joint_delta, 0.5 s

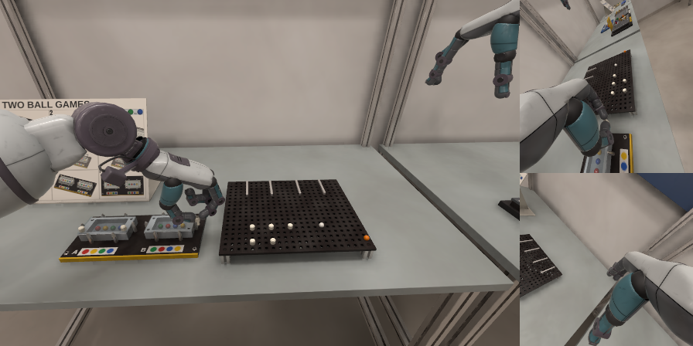R joints 55 89 18 94 89 -90 4, 602 -675 1138, 0 0 -100, 100 0 0, 119, tips 21 -14 152, 30 130 154, 6 130 155. L joints 125 34 -85 105 100 -59 -16, 687 -69 885, 0 0 -100, -10 100 0, 0, tips 24 -44 133, 27 -70 136, 9 -55 82. Torso joints 273. Base. Head -23 31. Camera 262 -35 1245, 79 -34 -52, -39 -92 0

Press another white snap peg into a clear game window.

R500499500500499500500500t500500500 L477524537372600408269500t500493498i501507496m500499498 T501 B500500500
